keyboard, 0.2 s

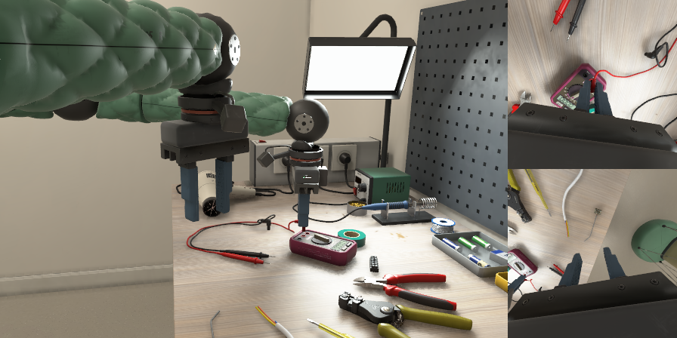R -62 197 560, 0 100 0, -75 0 -66, 41. L 104 326 854, -1 100 0, 4 0 100, 9. Camera 391, 0 25 97, 100 0 0

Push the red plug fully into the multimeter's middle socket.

L> d1 f8 x9
